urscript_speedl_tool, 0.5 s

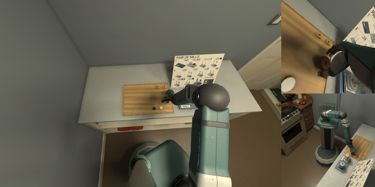R 240 842 404, 0 100 0, 12 0 99, 68, tips 15 5 125, 24 88 125, 6 89 125. Base. Head 62 62. Camera 885, 0 88 47, 100 0 0

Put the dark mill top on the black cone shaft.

speedl(in_tool([0.001, 0.001, 0.017, 0.00, 0.00, 0.00]), a=5)
rq_move(74)
set_thumb([0.000, 0.000, 0.000])
set_index([0.000, 0.000, 0.000])
set_middle([0.000, 0.000, 0.000])
set_base([0.000, 0.000, 0.000])
set_head([0.00, 0.00])
